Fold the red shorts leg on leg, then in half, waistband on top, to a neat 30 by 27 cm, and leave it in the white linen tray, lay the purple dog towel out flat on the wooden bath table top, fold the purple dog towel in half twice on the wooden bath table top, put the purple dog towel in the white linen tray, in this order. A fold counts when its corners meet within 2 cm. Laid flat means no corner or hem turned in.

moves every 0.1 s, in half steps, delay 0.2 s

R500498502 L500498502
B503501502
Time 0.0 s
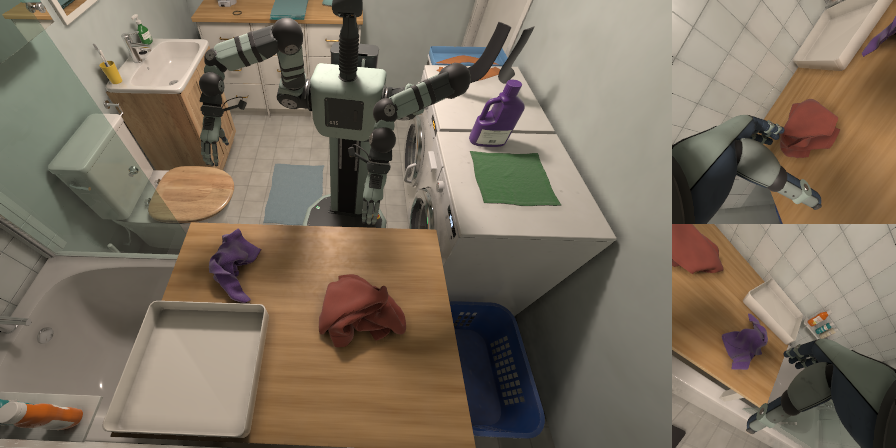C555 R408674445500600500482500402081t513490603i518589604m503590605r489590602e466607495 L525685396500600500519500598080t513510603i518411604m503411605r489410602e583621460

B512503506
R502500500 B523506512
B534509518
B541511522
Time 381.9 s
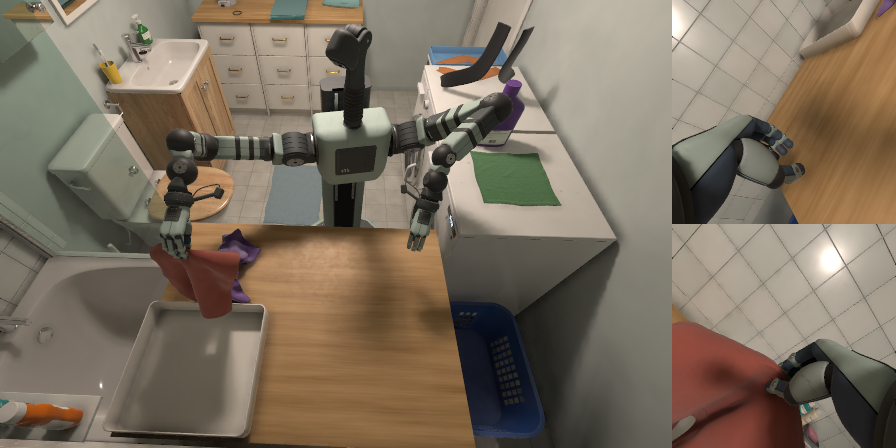C555 R408667347498590457496457410003t515528605i518546606m503542607r489538602e397667444 L561711382495599486533515593023t513479604i517443605m503443605r489443602e620641456

hold
hold
hold
hold
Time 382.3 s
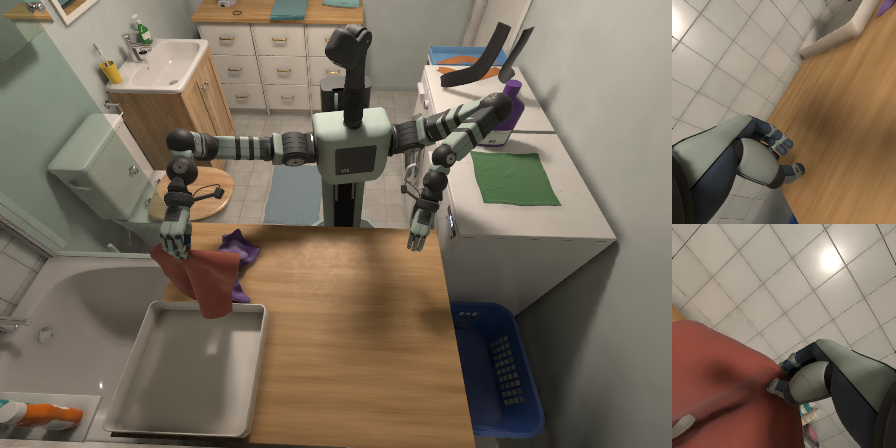C555 R408667347498590457497457410003t515528605i518546606m503542607r489538602e397667444 L561711382495599486533515593023t513479604i517443605m503443605r489443602e620641456

hold
hold
hold
hold
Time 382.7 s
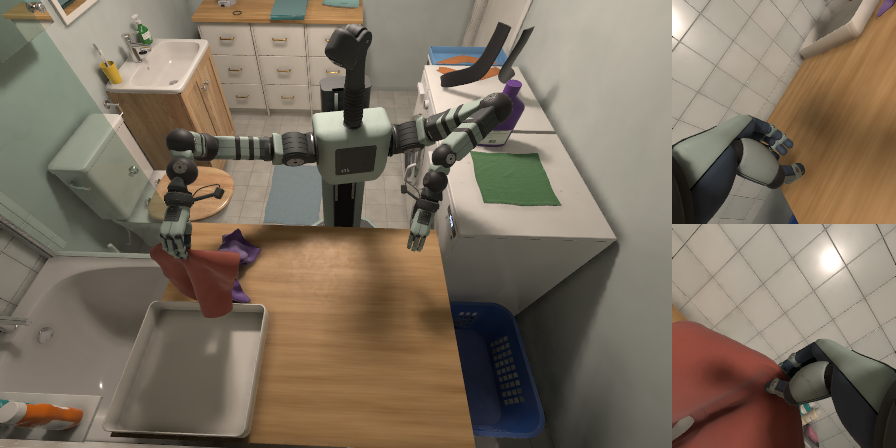C555 R408667347498590457497457410003t515528605i518546606m503542607r489538602e397667444 L561711382495599486533515593023t513479604i517443605m503443605r489443602e620641456

hold
hold
hold
hold
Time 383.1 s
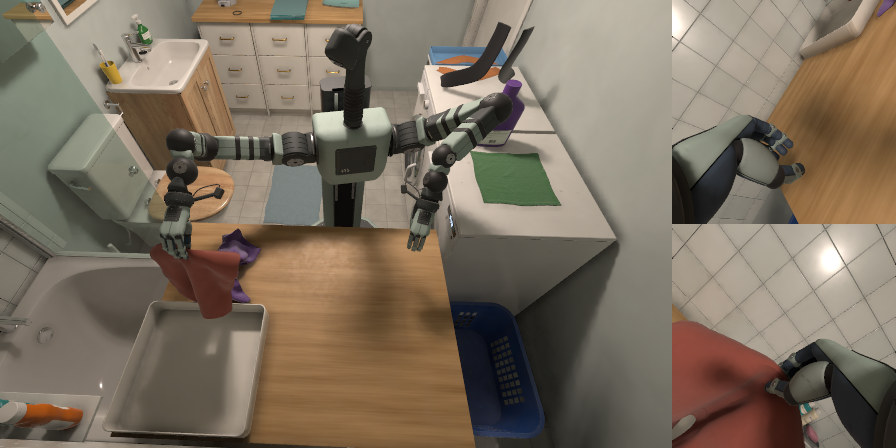C555 R408667347498590457497457410003t515528605i518546606m503542607r489538602e397667444 L561711382495599486533515593023t513479604i517443605m503443605r489443602e620641456

hold
hold
hold
hold
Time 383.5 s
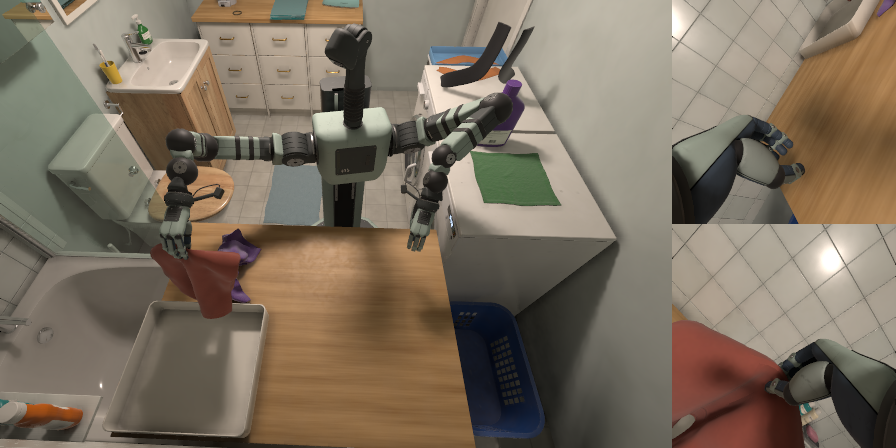C555 R408667347498590457497457410003t515528605i518546606m503542607r489538602e397667444 L561711382495599486533515593023t513479604i517443605m503443605r489443602e620641456

hold
hold
hold
hold
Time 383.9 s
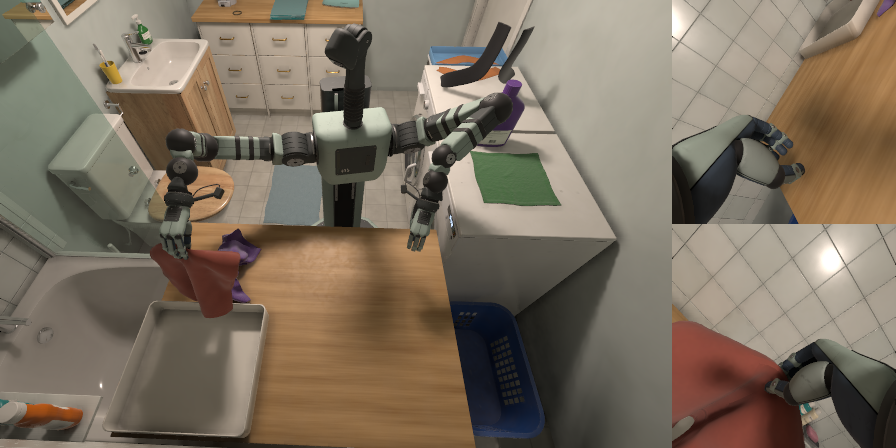C555 R408667347498590457497457410003t515528605i518546606m503542607r489538602e397667444 L561711382495599486533515593023t513479604i517443605m503443605r489443602e620641456

hold
hold
hold
hold
